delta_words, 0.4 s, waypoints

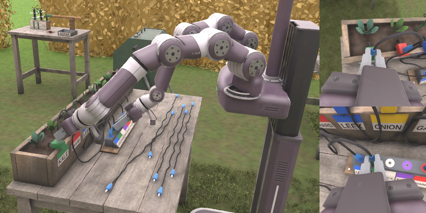R -153 640 1270, -75 65 -11, -12 4 99, 12. L -313 550 999, -66 66 36, 48 -1 88, 12. Base. Camera 716, 2 39 92, 100 -5 0

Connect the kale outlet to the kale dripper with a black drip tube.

R right 1 down 4 tipright 1 close 6 L right 1 down 13 away 1 tipright 2 close 6 B500500500
